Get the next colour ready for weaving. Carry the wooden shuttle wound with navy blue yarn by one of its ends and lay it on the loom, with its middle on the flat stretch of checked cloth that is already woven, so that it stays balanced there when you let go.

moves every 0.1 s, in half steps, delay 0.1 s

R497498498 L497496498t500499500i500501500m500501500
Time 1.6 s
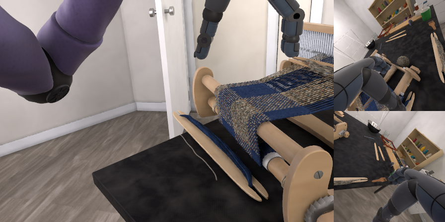C522 R523501218500600500598500483083t517489604i526592607m507592607e500454146 L522515335500600499401500516083t517511604i526408607m507408607e448523357

L491504511493492500500t500489501i500512500m500512500
L480518532480478497500e468532476
L472526546469466497500t500486501i500511500m500511500e443534470
L468526548462458498500t500488500i500511500m500511500e445536464
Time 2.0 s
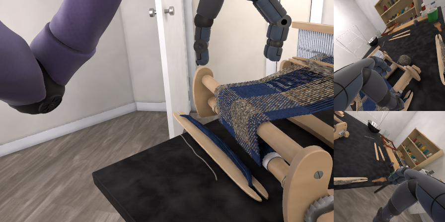C522 R523501218500600500598500483083t517489604i526592607m507592607e500454146 L519519341502599486400502502064t517499606i526420607m507420607e441528353

L470526550457454497500t500493501i500504500m500502500e458542458
L470528550455454496500t501481498i500513498m500507499
L471528548458454496500t500494500i500504500m500502500
L469528547458454496500t501481496i500515497m500508499
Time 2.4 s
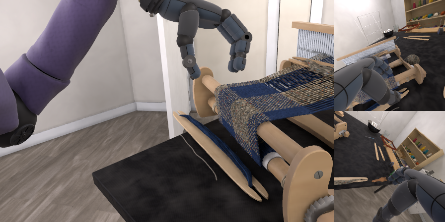C522 R523501218500600500598500483083t517489604i526592607m507592607e500454146 L513525351514589458406500467039t517483605i526429606m507429606e433537343

L467530546457454497500t499507500i500500501m500500501
L469530547457454497500i500498500m500498500
L470530545457454497500
L468530544457454497500i500498500m500498500
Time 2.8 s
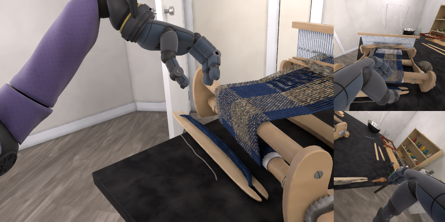C522 R523501218500600500598500483083t517489604i526592607m507592607e500454146 L507531361534572440422486439043t516488605i526430606m507430606e430543334

L468530544457452497500
L470530542457452497500
L470532542457454497500
L470534542457454497500
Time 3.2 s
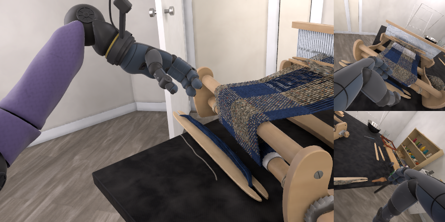C522 R523501218500600500598500483083t517489604i526592607m507592607e500454146 L501537371558550436446465423046t516490605i526429606m507429606e429547326

L471532541457454497500
L471532541456452499500
L472532539456454499500e514514478
L473532537459454498500
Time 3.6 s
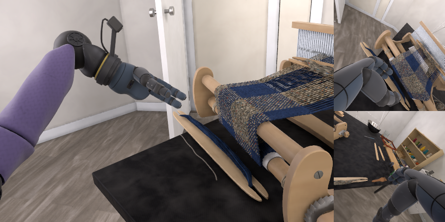C522 R523501218500600500598500483083t517489604i526592607m507592607e500454146 L496544381580529447472440425046t516490605i526429606m507429606e430550321

L473534537459454498500
L473532537457452497500
L473532537457452497500
L474532535457454497500
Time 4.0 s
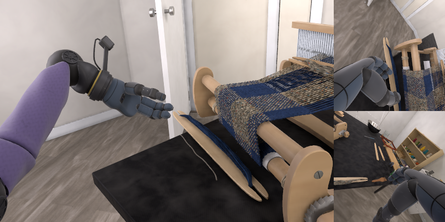C522 R523501218500600500598500483083t517489604i526592607m507592607e500454146 L490551391595514472495419442046t516490605i526429606m507429606e432552318

L475532537457454497500
L475532537456454499500
L474534538459454498500
L472536542459454498500
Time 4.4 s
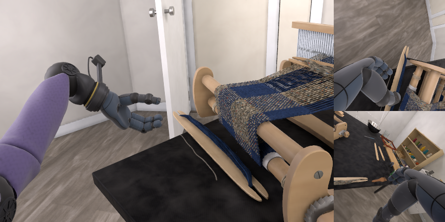C522 R523501218500600500598500483083t517489604i526592607m507592607e500454146 L485559400600507503508404472046t516490605i526429606m507429606e436553318

L472542551461456499500
L474548559463462499500
L484546561473472498500
L499542556486482501500
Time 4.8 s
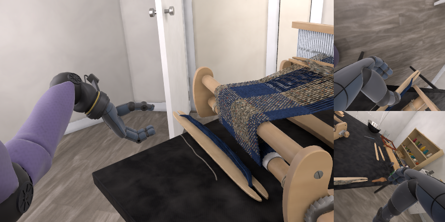C522 R523501218500600500598500483083t517489604i526592607m507592607e500454146 L480569413596509528510400500046t516490605i526429606m507429606e440550325

L516532543495492501500
L529520529
L524508515
L509500505
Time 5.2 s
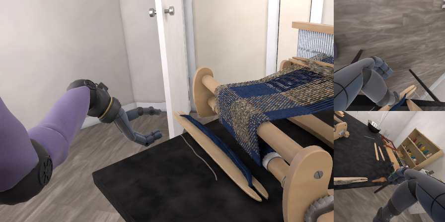C522 R523501218500600500598500483083t517489604i526592607m507592607e500454146 L485575421595510531510401503046t516490605i526429606m507429606e444548331

hold
L498496499
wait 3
L497494498
hold
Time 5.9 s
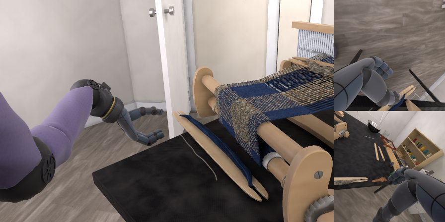C522 R523501218500600500598500483083t517489604i526592607m507592607e500454146 L485575421594511531510401503046t516490605i526429606m507429606e444548331

hold
L501496498t501498500i500501500m500501500
L516494508t501494500i500505500m500505500
L532490517
L543490522t500495500i500505500m500505500
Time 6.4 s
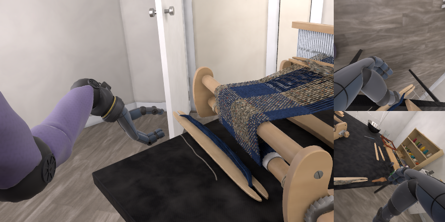C522 R523501218500600500598500483083t517489604i526592607m507592607e500454146 L487574422594511531510401503040t517487605i526432607m507432607e446546333

L546492521t500496500i500505500m500505500
L540494515i500505500m500505500
L530496509t500497500i500505500m500505500
L514496504t500497500i500505500m500505500
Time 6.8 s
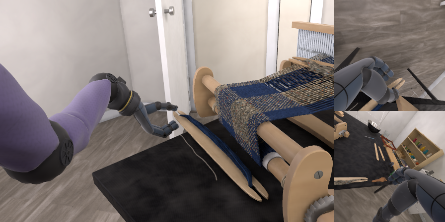C522 R523501218500600500598500483083t517489604i526592607m507592607e500454146 L497574426594510531510401503029t517483605i526438606m507438606e451544337

Lt500496500i500505500m500505500
Li500505500m500505500
Lt500496500i500505500m500505500
Lt500496500i500505500m500505500
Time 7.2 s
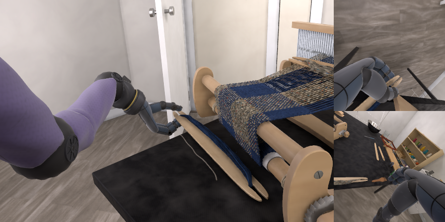C522 R523501218500600500598500483083t517489604i526592607m507592607e500454146 L498573427594510531510401503019t517479605i526444606m507444606e451544337

Lt500496500i500505500m500505500
Lt500496500i500505500m500505500
Lt499496500i500505500m500505500
Lt499496500i500505500m500505500
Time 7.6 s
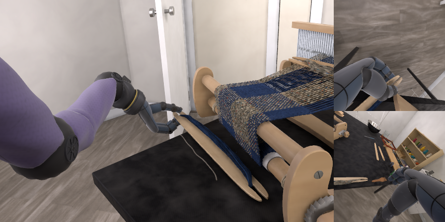C522 R523501218500600500598500483083t517489604i526592607m507592607e500454146 L498573427594510531510401503010t517475606i526449607m507449607e451544337

Lt500495500i500505500m500505500
Lt500495500
Lt500496499i500503499m500501499
Lt501487495i500509495m500505497
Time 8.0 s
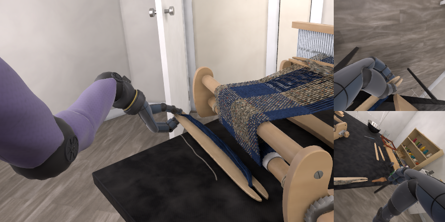C522 R523501218500600500598500483083t517489604i526592607m507592607e500454146 L498574427594510531510401503001t517471606i526454607m507454607e451544337

L498494499t503478490i500515491m500508495
L494482499t504475488i500517490m500509495
L485466498t504474487i500518489m500510495
L477450495
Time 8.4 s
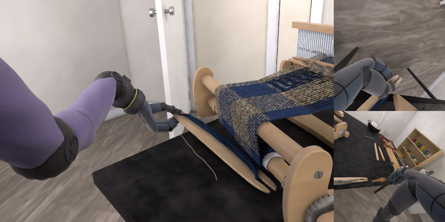C522 R523501218500600500598500483083t517489604i526592607m507592607e500454146 L498572427594510531510401503000t517468605i526455606m507455606e451544337

L473434495i500518488
L479418496m500510494
L488404500
L495404501
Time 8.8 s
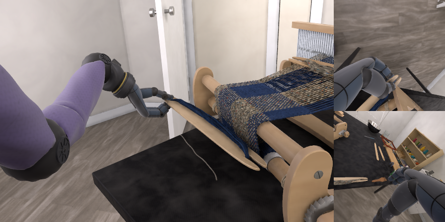C522 R523501218500600500598500483083t517489604i526592607m507592607e500454146 L493559426594511531510401503000t516467604i526455606m507455606e448544337

L497412501
L498426499
L497440501
L497464501
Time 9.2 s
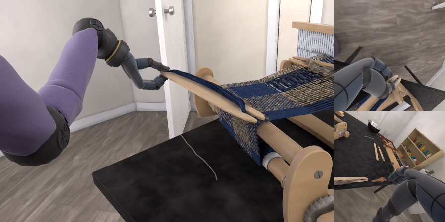C522 R523501218500600500598500483083t517489604i526592607m507592607e500454146 L493541426595511531510401503000t516467604i526455606m507455606e447540341

hold
hold
hold
L513496487500496500500
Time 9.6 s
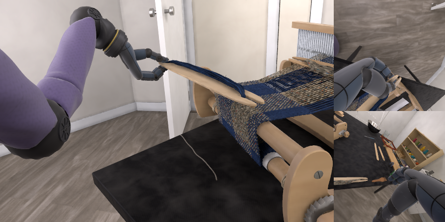C522 R523501218500600500598500483083t517489604i526592607m507592607e500454146 L493537426595510531510401503000t516467604i526455606m507455606e447539343

L532496475500492500500
L551496463502490501500
L559494457503488502500
L560496455502488501500
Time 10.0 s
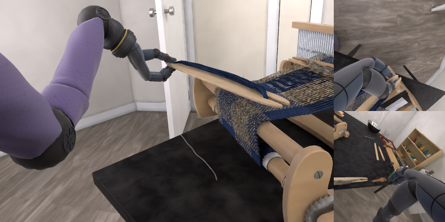C522 R523501218500600500598500483083t517489604i526592607m507592607e500454146 L501537420593511536511401503000t516467604i526455606m507455606e452544337

L556500459503490499500
L539512470503494499500
L524524480500496500500
L511526490
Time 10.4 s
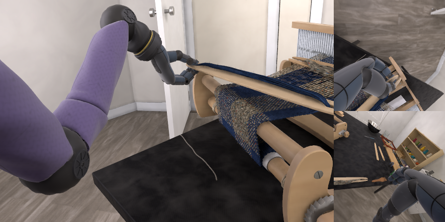C522 R523501218500600500598500483083t517489604i526592607m507592607e500454146 L511539413590510542511401501000t516467604i526455606m507455606e456547332

L503522495
L498512496
hold
hold
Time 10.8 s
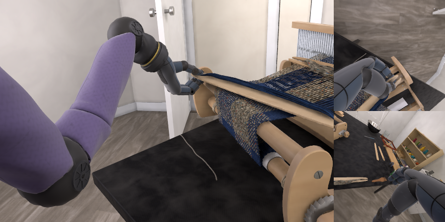C522 R523501218500600500598500483083t517489604i526592607m507592607e500454146 L513544412590511543511401502000t516467604i526455606m507455606e457549328

hold
L497496501t502487495i500509495m500505497
Lt499500500i500499500m500499500
L498496499t500502500i500498500m500498500
Lt500504500i500497500m500497500
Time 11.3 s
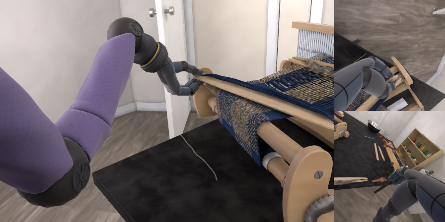C522 R523501218500600500598500483083t517489604i526592607m507592607e500454146 L512544412590511543511401502001t516469605i526453606m507453606e456549329

Lt501510500i500488500m500488500
Lt501519500i500481500m500484499
Lt501513501i500485500m500484500
Lm500491500
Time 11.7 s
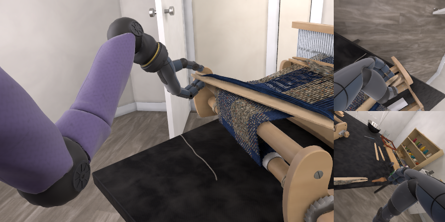C522 R523501218500600500598500483083t517489604i526592607m507592607e500454146 L513544412590511543511401502027t517482605i526439606m507439606e457549329

Lm500497500
hold
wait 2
L489496495
L473498486
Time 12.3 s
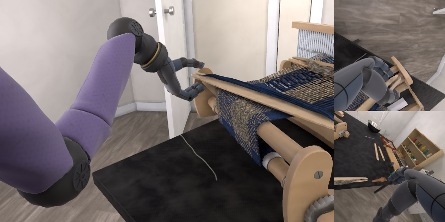C522 R523501218500600500598500483083t517489604i526592607m507592607e500454146 L513544412590511543511401502036t517486606i526434606m507434606e457549329

L455496477
L439490470
L434480469
L442466472
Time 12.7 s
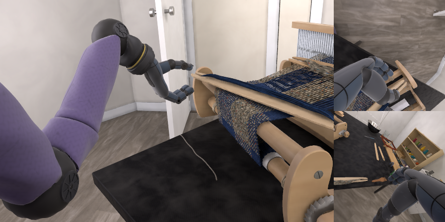C522 R523501218500600500598500483083t517489604i526592607m507592607e500454146 L504543408590511543511401502036t517486606i526434606m507434606e452551325

L452460478
L459464482
L472474488
hold
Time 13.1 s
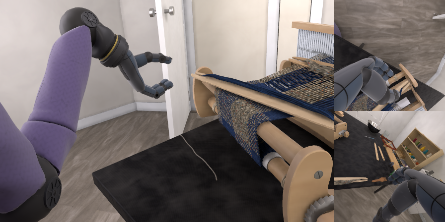C522 R523501218500600500598500483083t517489604i526592607m507592607e500454146 L493536403590511543511401502036t517486606i526434606m507434606e447551324

L497494498
hold
hold
hold
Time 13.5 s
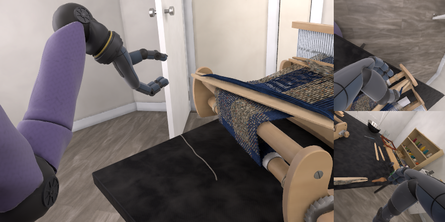C522 R523501218500600500598500483083t517489604i526592607m507592607e500454146 L492535402590511543511401502036t517486606i526434606m507434606e447551324

hold
hold
hold
hold
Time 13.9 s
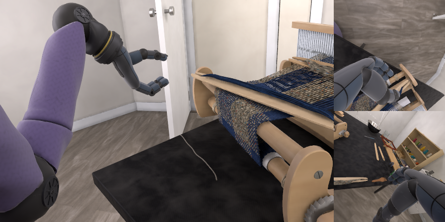C522 R523501218500600500598500483083t517489604i526592607m507592607e500454146 L492535402590511543511401502036t517486606i526434606m507434606e447551324

hold
hold
hold
hold
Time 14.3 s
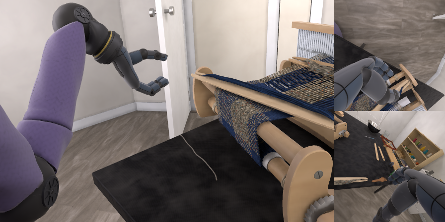C522 R523501218500600500598500483083t517489604i526592607m507592607e500454146 L492535402590511543511401502036t517486606i526434606m507434606e447551324

done
